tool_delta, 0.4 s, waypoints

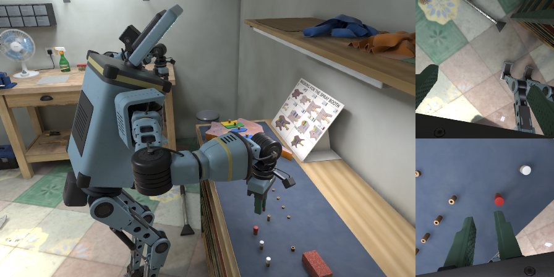R 152 604 703, 0 100 0, -51 0 -86, 24. L -270 520 1661, 1 100 1, 49 0 -87, 110. Base. Camera 711, -1 46 89, 100 2 0

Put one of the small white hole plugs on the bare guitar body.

R560598512499500498500 L500500501500500500500
